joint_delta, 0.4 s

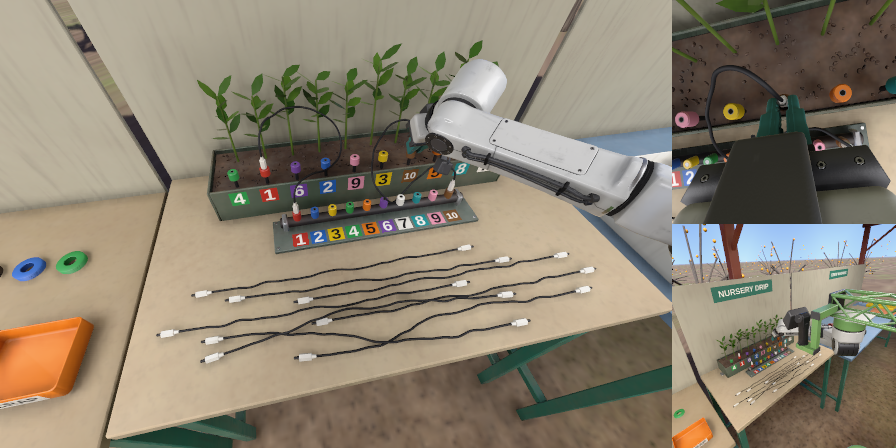R joints 51 74 -91 90 49 -63 46, 1030 -118 148, 58 0 -81, -1 -100 0, 11. Torso joints 459. Base. Head -12 50. Camera 518 179 536, 63 -13 -77, -21 -98 0

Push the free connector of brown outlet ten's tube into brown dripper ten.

R503502502508496497504515 B500500500
